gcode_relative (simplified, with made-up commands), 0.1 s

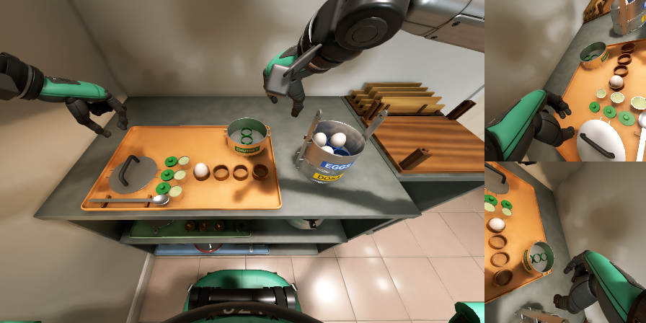R 478 -93 1038, 23 -27 -94, 79 61 2, 29, tips 15 16 125, 15 77 125, 6 43 74, -10 40 66, -21 39 59. L 471 321 978, 0 1 -100, -82 57 0, 22, tips 14 -29 125, 24 -65 125, 7 -66 125, -10 -40 66, -22 -39 59. Base. Head 0 42. Camera 157 0 1244, 62 0 -79, 0 -100 0

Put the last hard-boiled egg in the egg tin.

T1 G91 G1 X-3.1 Y21.2 Z-7.4 A0.1 B-0.2 C-0.4 S29.4
T2 G91 G1 X0.0 Y0.0 Z0.0 A0.0 B0.0 C0.0 S21.8
